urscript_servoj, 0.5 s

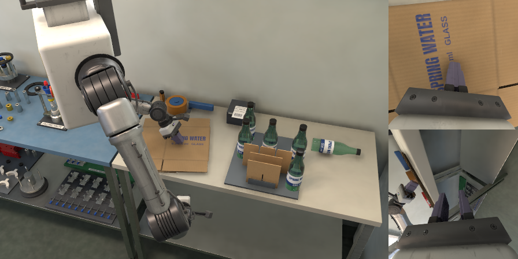R joints 12 38 -83 76 26 14 88, 256 -135 836, 34 75 -57, -23 -52 -82, 24. L joints -11 20 -25 94 27 -46 -25, 345 163 892, 38 -37 -85, -70 -72 0, 0. Torso joints 647. Base. Camera -27 -1029 2039, 27 71 -66, 93 -37 -3
servoj([0.2040, 0.6575, -1.4553, 1.3184, 0.4484, 0.2372, 1.5436]) # right
rq_move(190) # right
servoj([-0.1926, 0.3574, -0.4370, 1.6419, 0.4748, -0.7978, -0.4410]) # left
rq_move(255) # left
set_torso([0.647])
set_base([0.000, 0.000, 0.0000])

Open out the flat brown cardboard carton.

servoj([0.2027, 0.6590, -1.4542, 1.3207, 0.4484, 0.2363, 1.5426]) # right
servoj([-0.2230, 0.3052, -0.4521, 1.6529, 0.3928, -0.7977, -0.4107]) # left
set_base([0.000, 0.000, -0.0002])
